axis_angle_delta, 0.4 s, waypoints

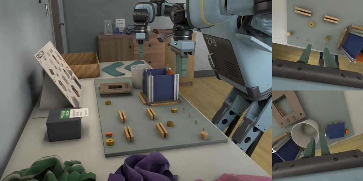R 418 -247 179, 1 4 -100, -26 -96 -4, 16. L 374 244 204, 0 -1 -100, 1 -100 1, 38. Base. Camera 705 1114 449, -17 -93 -32, -98 19 -2

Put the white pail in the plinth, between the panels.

right position: 0.0 0.0 0.0; rotation: 0.36 -0.41 0.84 0.2
left position: -0.6 7.0 -0.7; rotation: 0.95 0.30 0.02 0.4
base: 0.0 0.0 0.0
